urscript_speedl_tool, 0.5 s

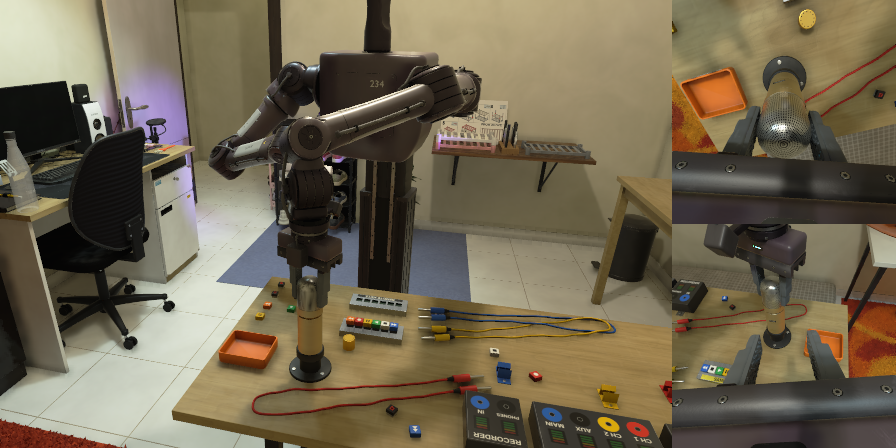R -61 346 904, -1 52 -85, -100 -6 -2, 46. L -42 440 729, 0 100 0, 83 1 -56, 48. Base. Camera 607, 1 38 93, 100 -1 0

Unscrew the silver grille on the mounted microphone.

speedl(in_tool([-0.103, -0.061, 0.034, -0.09, -0.19, 0.17]), a=5) # right
rq_move(148) # right
speedl(in_tool([0.003, -0.003, 0.000, 0.00, 0.01, -2.15]), a=5) # left
rq_move(167) # left
set_base([0.000, 0.000, 0.000])
